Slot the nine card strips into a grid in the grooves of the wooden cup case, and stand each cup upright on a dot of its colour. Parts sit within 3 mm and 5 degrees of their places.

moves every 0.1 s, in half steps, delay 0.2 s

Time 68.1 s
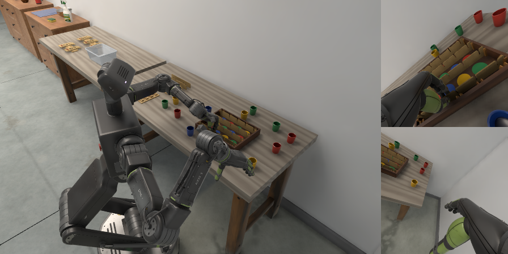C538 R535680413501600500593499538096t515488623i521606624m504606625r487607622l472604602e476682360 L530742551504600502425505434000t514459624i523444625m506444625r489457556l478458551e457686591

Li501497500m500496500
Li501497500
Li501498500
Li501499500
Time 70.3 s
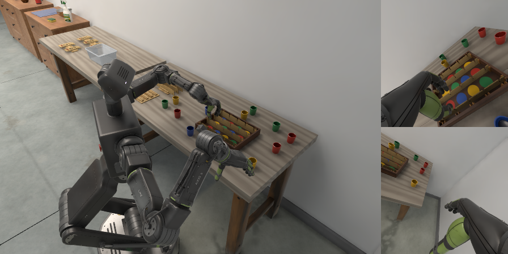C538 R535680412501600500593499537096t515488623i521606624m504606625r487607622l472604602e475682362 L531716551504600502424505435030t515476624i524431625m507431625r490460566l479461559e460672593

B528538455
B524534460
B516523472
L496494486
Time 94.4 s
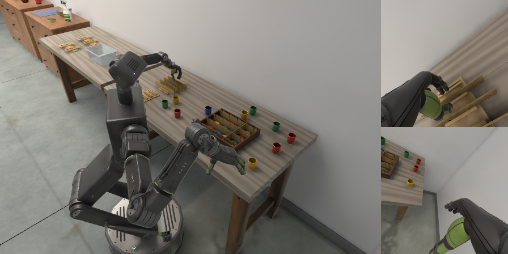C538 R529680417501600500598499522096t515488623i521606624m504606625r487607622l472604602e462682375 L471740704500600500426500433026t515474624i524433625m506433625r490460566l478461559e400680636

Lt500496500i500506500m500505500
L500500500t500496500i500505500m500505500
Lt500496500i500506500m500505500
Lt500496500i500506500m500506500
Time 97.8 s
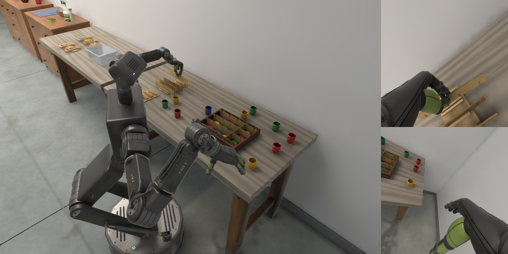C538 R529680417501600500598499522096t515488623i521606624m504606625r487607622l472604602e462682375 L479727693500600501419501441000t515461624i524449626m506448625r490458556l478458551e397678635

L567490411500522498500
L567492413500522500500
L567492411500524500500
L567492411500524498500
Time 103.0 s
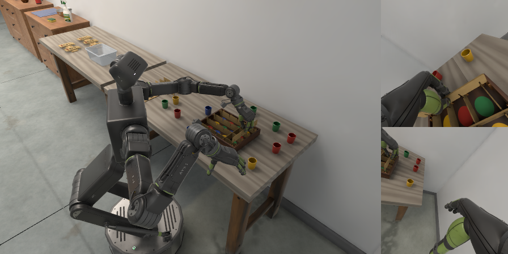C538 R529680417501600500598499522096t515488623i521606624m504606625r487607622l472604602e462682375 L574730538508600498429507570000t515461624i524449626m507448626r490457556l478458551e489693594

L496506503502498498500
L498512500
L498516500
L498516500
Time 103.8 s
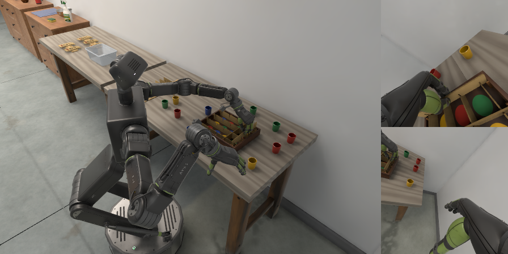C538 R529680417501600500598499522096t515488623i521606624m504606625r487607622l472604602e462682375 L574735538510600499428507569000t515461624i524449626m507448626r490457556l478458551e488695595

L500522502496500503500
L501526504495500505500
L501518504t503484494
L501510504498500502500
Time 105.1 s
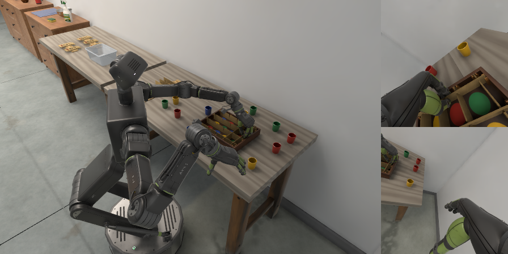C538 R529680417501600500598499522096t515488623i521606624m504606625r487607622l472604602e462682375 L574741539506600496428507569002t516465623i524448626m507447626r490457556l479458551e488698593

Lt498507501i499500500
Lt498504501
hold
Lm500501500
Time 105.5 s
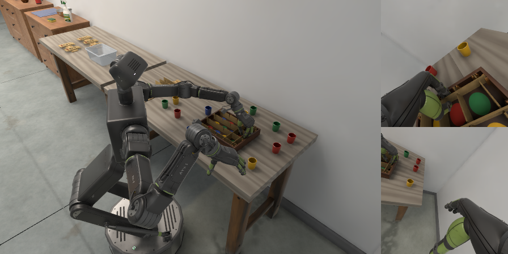C538 R529680417501600500598499522096t515488623i521606624m504606625r487607622l472604602e462682375 L574741539506600496428507569010t514473624i523448626m507447625r490457556l479458551e488698593

Li501500500
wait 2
L496486501
L496472503i499500500m500500499
L495448507t500502500i499498500m500498500
L487432517500498500500t500505500i499495500m500495500e496464521
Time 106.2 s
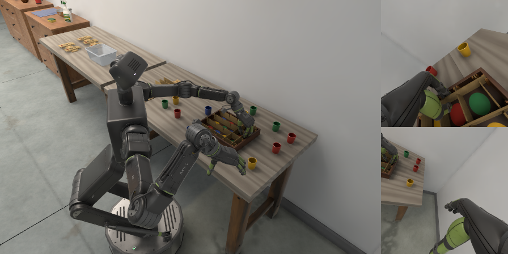C538 R529680417501600500598499522096t515488623i521606624m504606625r487607622l472604602e462682375 L574738539506600496428507569010t514473624i524448626m507447626r490457556l479458551e488697593

L469446544500490500500t500510500i500485500m500484500r500501502l500501501e477470551
L452472574500482500500t501510500i501478500m500482500r500502504l500502504
L445486587498478500500t501504501r500501503l500501503
L441492590498478502500t501498501r500501506l500501505
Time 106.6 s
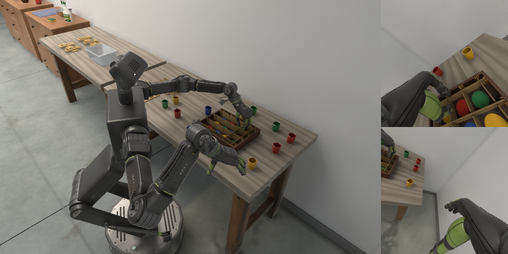C538 R529680417501600500598499522096t515488623i521606624m504606625r487607622l472604602e462682375 L569728548506600497423507564031t514481624i523437627m507433626r490458558l479459553e483692604

L441494590498478502500t500496500i500497499
L441494590500478502500m499500500r500501505l501501504
L441494590500478502500r500500502e428488560
L441494590500478502500r500500502
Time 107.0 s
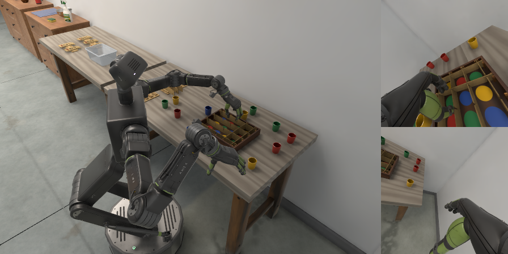C538 R529680417501600500598499522096t515488623i521606624m504606625r487607622l472604602e462682375 L556727568506600497413507549037t515479624i524427625m507427626r490459564l478460558e468693620

L441494590500476502500l500500501
L443494590498476502500
L443496590498476502500
L441496590500476502500
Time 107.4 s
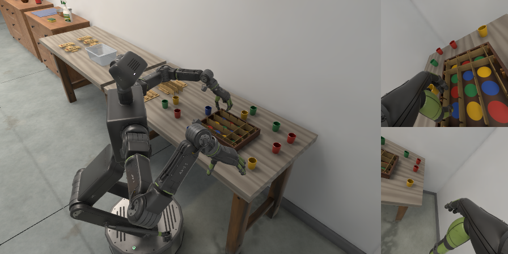C538 R529680417501600500598499522096t515488623i521606624m504606625r487607622l472604602e462682375 L544726588505600498406506533037t515479624i524427625m506427626r490460566l479461559e451691631

L441496590500474502500
L441496590500474502500
L443496590500474502500
L443498588498474502500
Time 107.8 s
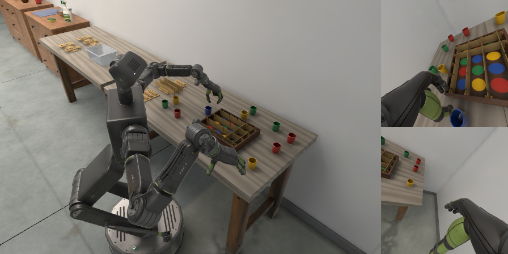C538 R529680417501600500598499522096t515488623i521606624m504606625r487607622l472604602e462682375 L531725608505600499401505514037t515479624i524427625m506427626r490459566l479461560e434688637

L441500588498474502500
L441498588500474502500
L441500588500474502500
L438500586500476502500
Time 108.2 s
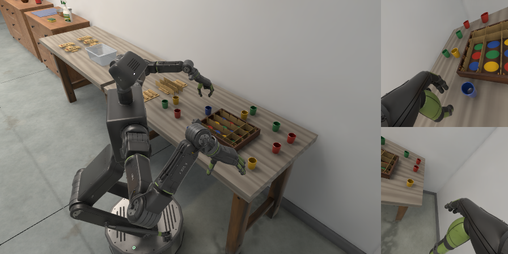C538 R529680417501600500598499522096t515488623i521606624m504606625r487607622l472604602e462682375 L519725627504600499400504494037t515479624i524427625m506427626r490459566l479461560e418685638

L438502584500476502500
L438502586500474502500
L436502585500474502500
L436502583500476502500
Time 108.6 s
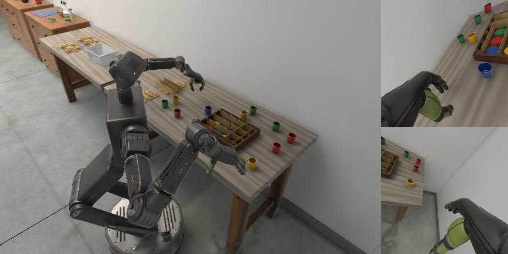C538 R529680417501600500598499522096t515488623i521606624m504606625r487607622l472604602e462682375 L505726646503600499403502475037t515479624i524427625m506427626r490459566l479461560e404680637

L436504583500478502500e455490490
L434504583500478502500
L433502581500478500500
L433504579500478502500
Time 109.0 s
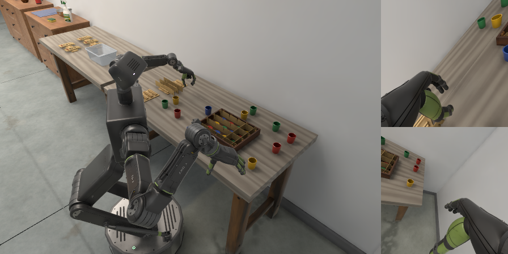C538 R529680417501600500598499522096t515488623i521606624m504606625r487607622l472604602e462682375 L491727665502600500409501458037t515479624i524427625m506427626r490459566l479461560e395678635

L433504579500478502500
L433504579500480502500
L431504580500478502500
L435508577500478502500
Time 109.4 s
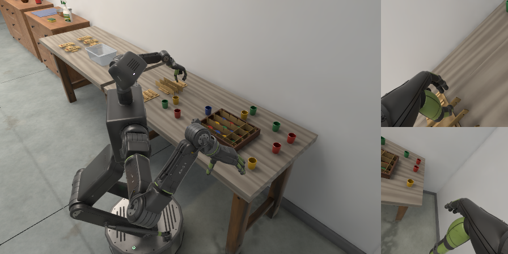C538 R529680417501600500598499522096t515488623i521606624m504606625r487607622l472604602e462682375 L476728683501600500417501444037t515479624i524427625m506427626r490459566l479461560e389675633

L448520562500484500500
L463532545500490500500
L482532524500494502500
L493526507
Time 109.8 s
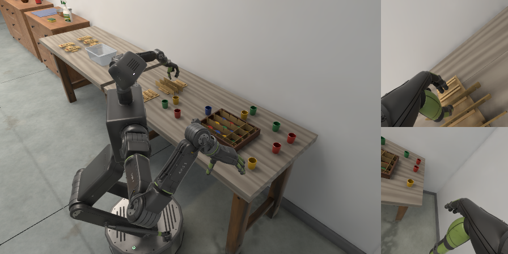C538 R529680417501600500598499522096t515488623i521606624m504606625r487607622l472604602e462682375 L464732697501600499425500434037t515479624i524427625m506427626r490459566l479461560e389675632

L500514500
hold
hold
hold
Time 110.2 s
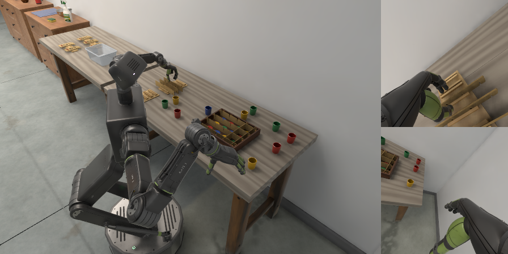C538 R529680417501600500598499522096t515488623i521606624m504606625r487607622l472604602e462682375 L463736698500600499425499433037t515479624i524427625m506427626r490459566l479461560e389675633

hold
hold
L504498497
L506498497
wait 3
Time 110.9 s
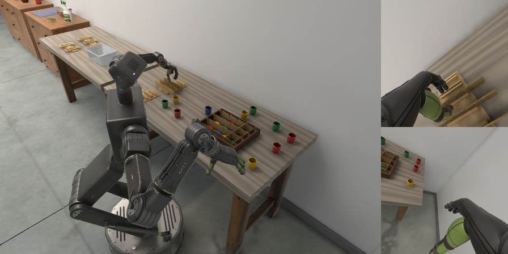C538 R529680417501600500598499522096t515488623i521606624m504606625r487607622l472604602e462682375 L463736698500600499426499433037t515479624i524427625m506427626r490459566l479461560e390675633

L500506498t500495500i500504500m500506499e500490500
L500514498502498500500e500488500
L500524498i500504500m500505500
L500532498t500496500i500504500m500504500
L502526498t500496500i500504500m500504500
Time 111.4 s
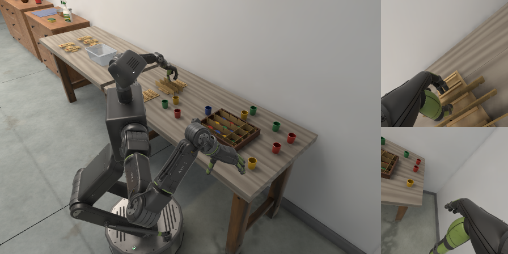C538 R529680417501600500598499522096t515488623i521606624m504606625r487607622l472604602e462682375 L463738698500600500426500433028t515475624i524431625m506433625r490459566l479461560e390674633

L502518500t500496500i500504500m500505500
L502508500t500496500i500504500m500505500
Lt500496500i500504500m500505500
Lt500496500i500504500m500505500
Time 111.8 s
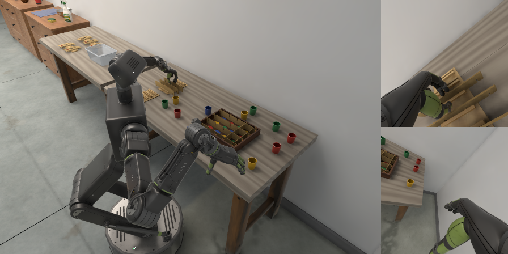C538 R529680417501600500598499522096t515488623i521606624m504606625r487607622l472604602e462682375 L463744698500600500426500433019t515471624i524435625m506438625r490459566l479461560e391674633

Lt500496500i500504500m500505500
Lt500496500i500504500m500505500
Lt500496500i500504500m500505500
Lt500496500i500505500m500505500
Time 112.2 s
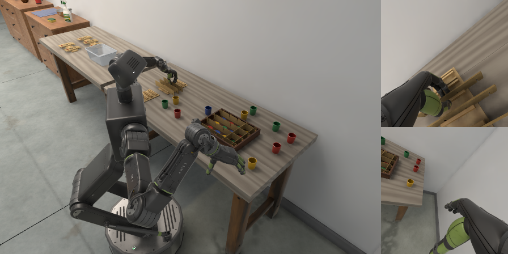C538 R529680417501600500598499522096t515488623i521606624m504606625r487607622l472604602e462682375 L463744698500600500426500433009t515466624i524440625m506444625r490459566l479461560e391674633

Lt500496500i500505500m500500499
Lt500496500i500505500m500499499
Lt500499500i500502500m500502499
Lt500494497i499503498m500507498r500500499l500500499
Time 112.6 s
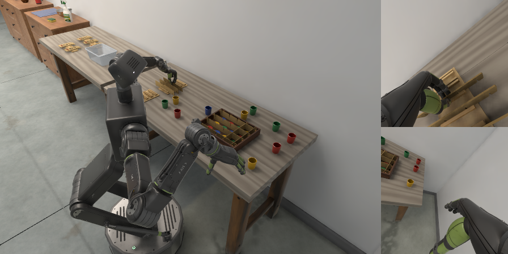C538 R529680417501600500598499522096t515488623i521606624m504606625r487607622l472604602e462682375 L463744698500600500426500433001t515462625i524445626m506445626r490459566l479461560e391674633

Lt501487495i498506497m500509497r500500497l500500497
Lt501483493i498508496m499510495l501500497
Lr500500497
Lr500500497l501499498
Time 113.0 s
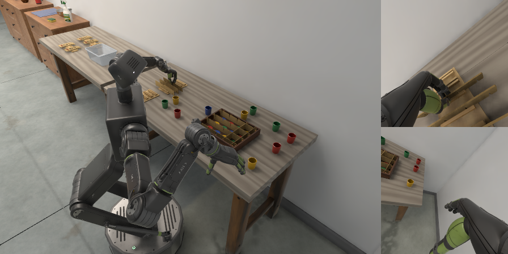C538 R529680417501600500598499522096t515488623i521606624m504606625r487607622l472604602e462682375 L463744698500600500426500433000t515460624i524447625m507447625r490460564l479461557e391674633

L500498498t502485494l501500498
Lr500500497l500500498
Lr500500497l500500498
hold
Lr500499497l500499498
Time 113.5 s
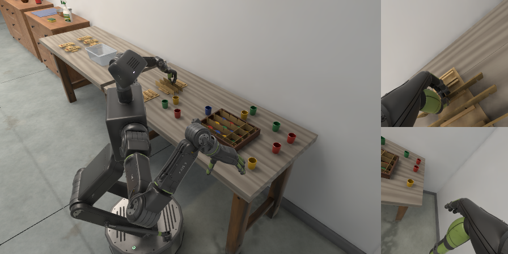C538 R529680417501600500598499522096t515488623i521606624m504606625r487607622l472604602e462682375 L463744698500600500426500433000t515460624i524447625m506447625r491460560l479461554e391674633

L500490498
L500482498
L500470498r499499499l500499499
L502460498
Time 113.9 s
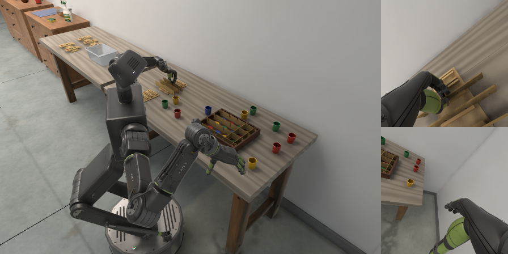C538 R529680417501600500598499522096t515488623i521606624m504606625r487607622l472604602e462682375 L463743698500600500426500433000t515460624i524447625m506447625r491459557l479460552e390674633

L502448498
L500442500r500499499
L500454500
L502470500
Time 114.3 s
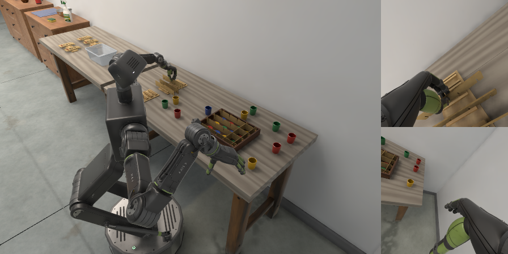C538 R529680417501600500598499522096t515488623i521606624m504606625r487607622l472604602e462682375 L463734697500600500426500433000t515460624i524447625m506447625r490458556l478459551e388673632

L502486500
hold
L502498500
hold
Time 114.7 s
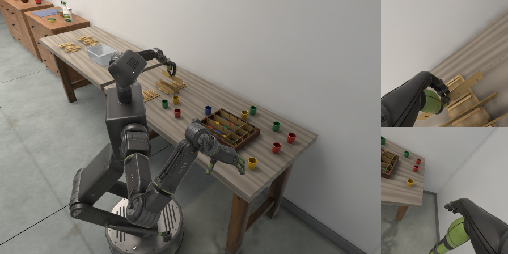C538 R529680417501600500598499522096t515488623i521606624m504606625r487607622l472604602e462682375 L463728698500600500426500433000t515460624i524447625m506447625r490457556l478459551e388673632

L504498497
L508498490500502500500
L516496479500506500500
L532494462502512500500
L549492444502518500500
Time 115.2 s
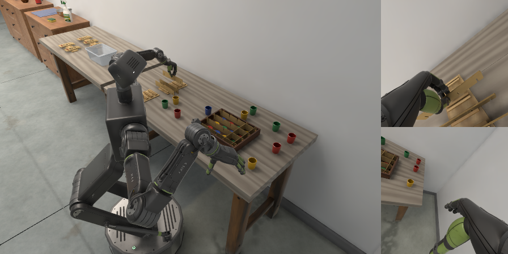C538 R529680417501600500598499522096t515488623i521606624m504606625r487607622l472604602e462682375 L465728695500600500425500434000t515460624i524447625m506447625r490457556l478459551e388672632

L561492430500522500500
L567490421500524500500
L568490417500526500500
L569490418500526500500
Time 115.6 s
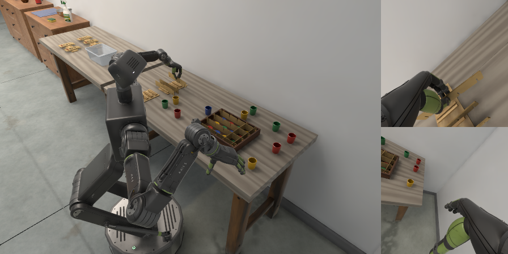C538 R529680417501600500598499522096t515488623i521606624m504606625r487607622l472604602e462682375 L477726681500600501415501447000t515460624i524447625m506447625r490457556l478459551e389673632

L569492418500526500500
L566492417502526500500
L566492415502528498500
L566492415500528500500
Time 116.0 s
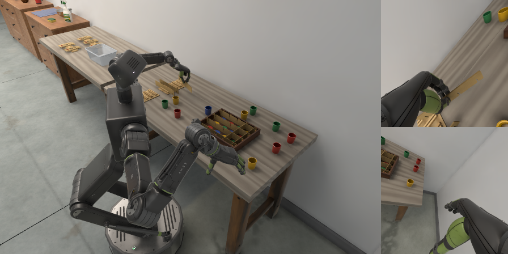C538 R529680417501600500598499522096t515488623i521606624m504606625r487607622l472604602e462682375 L492725663501600502406501465000t515460624i524447625m506447625r490457556l478459551e395675635

L564492415500528500500i498507498m500510495
L562494416500530500500
L560494414500530498500
L559496412500530498500
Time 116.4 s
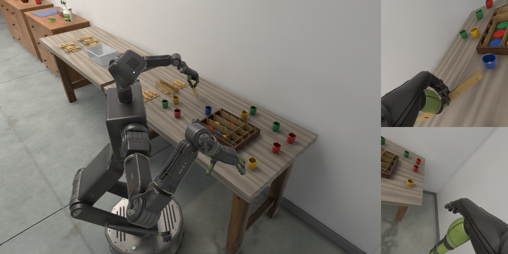C538 R529680417501600500598499522096t515488623i521606624m504606625r487607622l472604602e462682375 L505723644501600502401502486000t516460624i524446625m507448625r490457556l478459551e405679637

L557498412502532500500
L557498410502532500500e568516504
L555500409500532500500e571514499
L555500409500532498500e570516495
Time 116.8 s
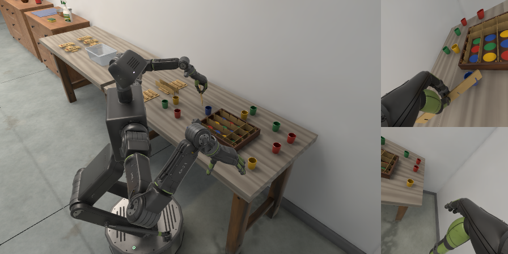C538 R529680417501600500598499522096t515488623i521606624m504606625r487607622l472604602e462682375 L518723624502600503401502510000t516460624i523446625m508448625r490457556l478459551e419684638

L553502409502532498500e574518491
L551502411502532500500e577518486
L551506410500532500500
L550506408500532500500
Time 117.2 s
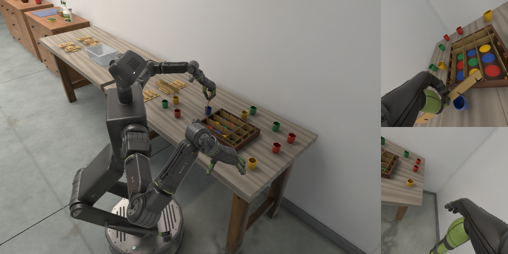C538 R529680417501600500598499522096t515488623i521606624m504606625r487607622l472604602e462682375 L530724604504600503406502534000t516460624i523446625m508448625r490457556l478459551e435688636

L551506410502532498500
L551506410502532498500
L551508410500532500500
L549508410500530500500t501486495
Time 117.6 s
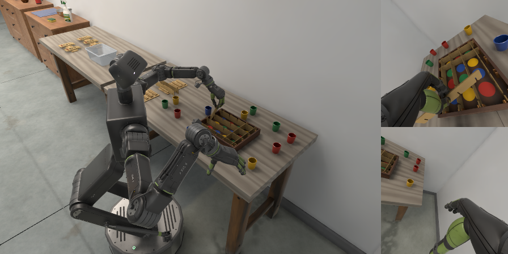C538 R529680417501600500598499522096t515488623i521606624m504606625r487607622l472604602e462682375 L541725583505600503417502556000t516460624i523446625m508448625r490457556l478459551e453691629

L542508417502528498500
L536506430502524498500
L526504453500516498500e541500466
L513500471500510498500e521494482
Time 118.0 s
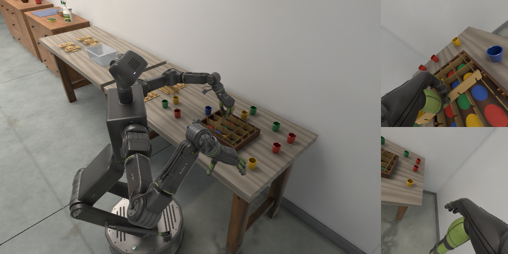C538 R529680417501600500598499522096t515488623i521606624m504606625r487607622l472604602e462682375 L551728565505600503431501572000t516460624i523446625m508448625r490457556l478459551e469694619

L504498489
hold
L498498502
hold
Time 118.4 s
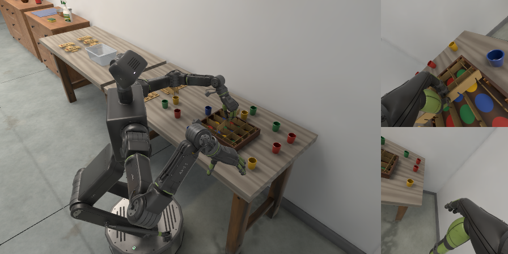C538 R529680417501600500598499522096t515488623i521606624m504606625r487607622l472604602e462682375 L553728561506600503434502575000t516460624i523446625m508448625r490457556l478459551e472693616

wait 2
L494498503
hold
L495498505
L496498503
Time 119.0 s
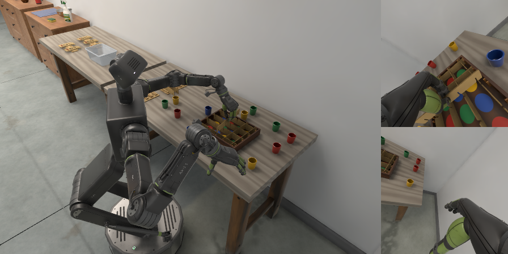C538 R529680417501600500598499522096t515488623i521606624m504606625r487607622l472604602e462682375 L553728561506600503434502575000t516460624i523446625m508448625r490457556l478459551e472693616

hold
hold
L498498500498502500500
L498500500498504500500i499507497m498510494
L496504503496508499500
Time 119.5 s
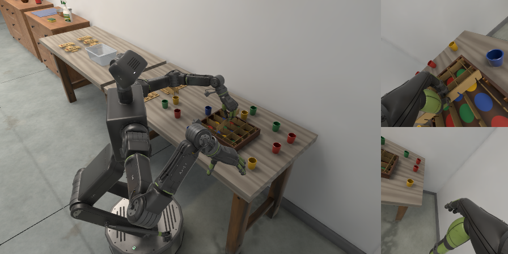C538 R529680417501600500598499522096t515488623i521606624m504606625r487607622l472604602e462682375 L553728561506600502434502575000t516460624i523446625m508448625r490457556l478459551e472693617

L496506503493510497500
L496506503493506497500
L498502502496504499500
hold
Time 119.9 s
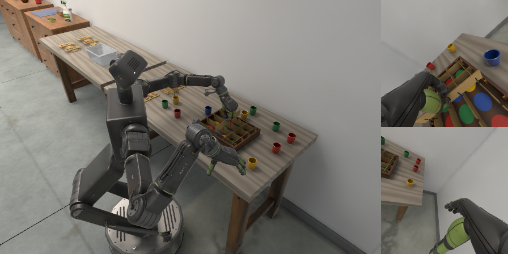C538 R529680417501600500598499522096t515488623i521606624m504606625r487607622l472604602e462682375 L553729561507600498439505579000t516460624i524447625m507448625r490457556l478459551e471695617

hold
hold
L496502501498500500500
L498504502
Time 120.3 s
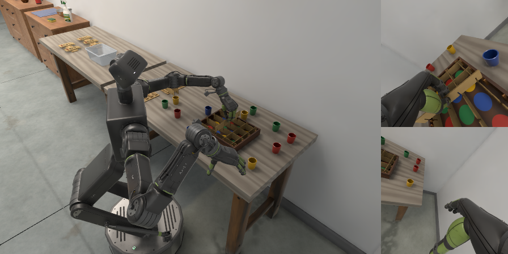C538 R529680417501600500598499522096t515488623i521606624m504606625r487607622l472604602e462682375 L553730561507600497440507580000t516460624i524447625m508448625r490457556l478459551e471696617

L498508502
L498512500
L498518500
L498518502
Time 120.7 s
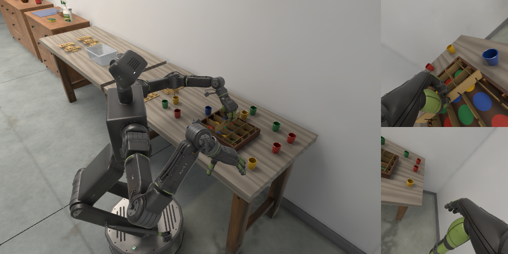C538 R529680417501600500598499522096t515488623i521606624m504606625r487607622l472604602e462682375 L553732561507600496440507580000t516460624i524447625m508448625r490457556l478459551e470697617

L496510501
L494504499
L494508499498500500500
L498516500496500503500
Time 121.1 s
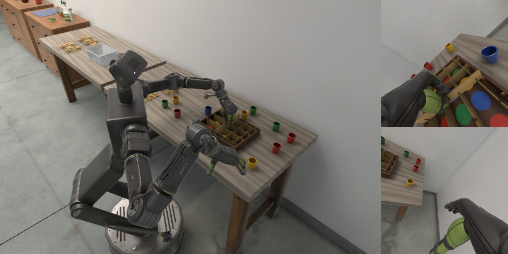C538 R529680417501600500598499522096t515488623i521606624m504606625r487607622l472604602e462682375 L553735561507600496440507580000t516460624i524447625m507448625r490457556l478459551e470698617

L500522502497502505500i498505498
L500526502497502505500
L500522502496500503500
L500516502
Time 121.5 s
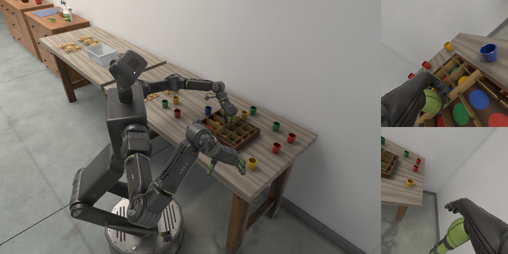C538 R529680417501600500598499522096t515488623i521606624m504606625r487607622l472604602e462682375 L553740561504600494440507580000t516460624i523446625m507448625r490457556l478459551e470701615

L498508502498500500500
hold
hold
hold
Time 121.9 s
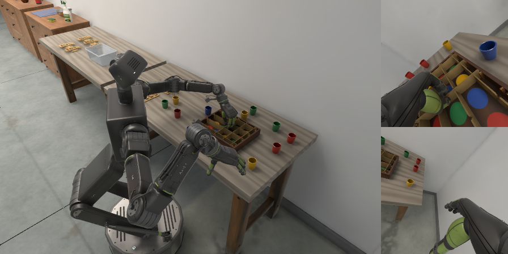C538 R529680417501600500598499522096t515488623i521606624m504606625r487607622l472604602e462682375 L553742561503600493440508580000t516460624i523446625m507448625r490457556l478459551e470702615

L498498502500498500500t500493498i500503499m499505498
Lt501500500i500501500m500501500
Lt500502500i500498500m500498500
L498496500500498500500t500504500i500496500m500496500
L498486500t499510500i500489500m501487499r500501502l500501502
